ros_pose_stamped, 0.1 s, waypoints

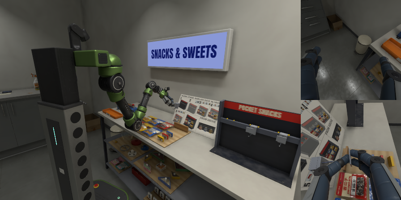R 519 -454 234, -14 -74 -65, -98 17 1, 0, tips 0 -8 144, 12 5 146, -12 6 146. L 342 502 158, 71 41 -58, 50 -87 0, 126, tips 0 75 145, 12 -74 147, -12 -74 147. Base. Camera -593 -842 591, 85 45 -26, 47 -88 -1
right_pose: {position: {x: 0.5195, y: -0.4537, z: 0.2342}, orientation: {x: 0.586, y: -0.696, z: 0.264, w: 0.320}}
right_gripper: {position: 0.0000}
right_thumb: {thumb_x: 0.0000, thumb_y: -0.0083, thumb_z: 0.1439}
right_index: {index_x: 0.0115, index_y: 0.0052, index_z: 0.1458}
right_middle: {middle_x: -0.0115, middle_y: 0.0057, middle_z: 0.1455}
left_pose: {position: {x: 0.3417, y: 0.5016, z: 0.1585}, orientation: {x: -0.858, y: -0.230, z: -0.444, w: 0.119}}
left_gripper: {position: 0.1261}
left_thumb: {thumb_x: 0.0000, thumb_y: 0.0752, thumb_z: 0.1454}
left_index: {index_x: 0.0115, index_y: -0.0741, index_z: 0.1465}
left_middle: {middle_x: -0.0115, middle_y: -0.0741, middle_z: 0.1465}
base: {forward: 0.0000, left: 0.0000, turn_left: 0.000}

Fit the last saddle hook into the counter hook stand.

right_pose: {position: {x: 0.5183, y: -0.4538, z: 0.2345}, orientation: {x: 0.586, y: -0.696, z: 0.264, w: 0.319}}
right_thumb: {thumb_x: 0.0000, thumb_y: 0.0171, thumb_z: 0.1286}
right_index: {index_x: 0.0115, index_y: -0.0146, index_z: 0.1351}
right_middle: {middle_x: -0.0115, middle_y: -0.0132, middle_z: 0.1358}
left_pose: {position: {x: 0.3408, y: 0.5015, z: 0.1589}, orientation: {x: -0.858, y: -0.228, z: -0.443, w: 0.122}}
base: {forward: -0.0146, left: -0.0225, turn_left: -0.023}
